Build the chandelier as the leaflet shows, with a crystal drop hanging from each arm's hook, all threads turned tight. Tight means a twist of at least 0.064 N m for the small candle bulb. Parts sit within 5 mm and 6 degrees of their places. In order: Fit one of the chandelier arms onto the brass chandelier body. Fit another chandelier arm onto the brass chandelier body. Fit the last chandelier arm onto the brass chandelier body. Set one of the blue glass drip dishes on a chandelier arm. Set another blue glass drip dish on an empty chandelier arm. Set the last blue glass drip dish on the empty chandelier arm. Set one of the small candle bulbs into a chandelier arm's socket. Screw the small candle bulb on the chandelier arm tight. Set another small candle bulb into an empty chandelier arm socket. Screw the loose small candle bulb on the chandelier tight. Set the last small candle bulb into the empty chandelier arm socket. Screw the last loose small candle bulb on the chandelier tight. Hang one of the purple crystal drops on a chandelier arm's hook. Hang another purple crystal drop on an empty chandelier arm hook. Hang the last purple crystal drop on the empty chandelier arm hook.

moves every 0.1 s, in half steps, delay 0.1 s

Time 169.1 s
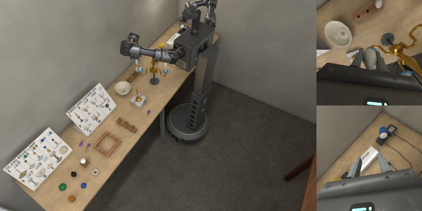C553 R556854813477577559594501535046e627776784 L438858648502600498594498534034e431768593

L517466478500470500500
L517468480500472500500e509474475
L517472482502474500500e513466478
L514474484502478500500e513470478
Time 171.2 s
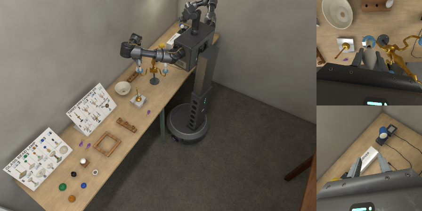C553 R556854813477577559594501535046e627776784 L444853640503600501575497566034e433764582

L500512500
L500512500
L500512500
L500512500
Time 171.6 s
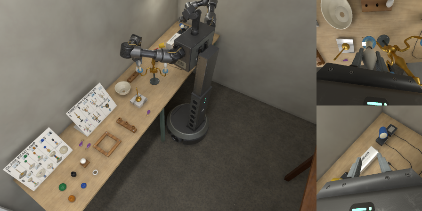C553 R556854813477577559594501535046e627776784 L444856640503600501575497566034e433765583

L500512500
L500512500
L500510500
hold
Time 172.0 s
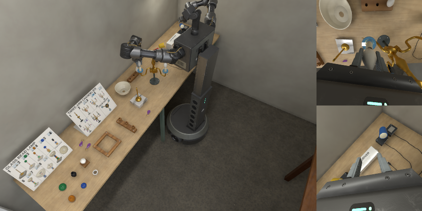C553 R556854813477577559594501535046e627776784 L444858640503600501575497566034e432767583

L500500500
hold
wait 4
L500500498502542500507
L500500498504586501500
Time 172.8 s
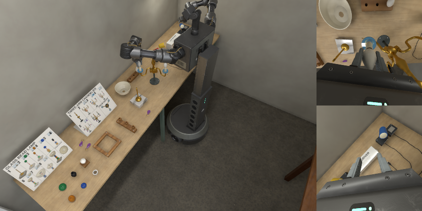C553 R556854813477577559594501535046e627776784 L444858640503600501575497566034e432767583

L500500500504610503500
L500500500504614503500e502494502
L500500500504612503500
L500500500504612503500
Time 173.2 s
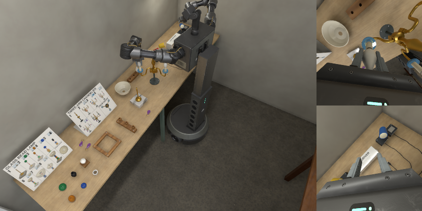C553 R556854813477577559594501535046e627777784 L444858640504600502600497495034e432767583

L500500500504614503500e500496502
L500500500504614501500
L500500500504614501500
L500500500504612503500e502496500
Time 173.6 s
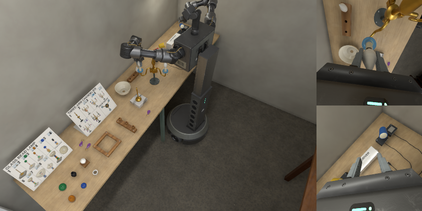C553 R556854813477577559594501535046e627776784 L444858640504600501567499426034e432767583

L502500500506612503500
L502500500504606503511
L502500500504570501500e502494500
L500502500502530500500
